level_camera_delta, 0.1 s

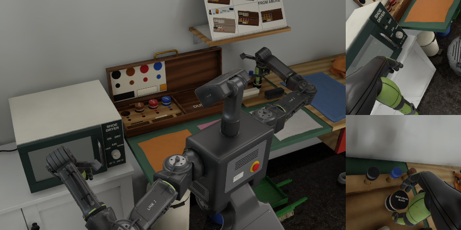R 455 996 1783, 0 100 0, 31 0 95, 57, tips 15 11 124, 24 82 125, 6 83 125, -10 40 66, -21 39 60. L -308 933 920, -1 100 -9, -11 -9 -99, 96, tips 15 12 123, 21 -106 124, 4 -106 125, -13 -107 122, -28 -104 102. Base. Camera 1056, 0 57 82, 100 0 0

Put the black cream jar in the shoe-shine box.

R500501500500500500497t500503500i500497500m500497500r500500500l500500500 L500500500500500500500 B500500500
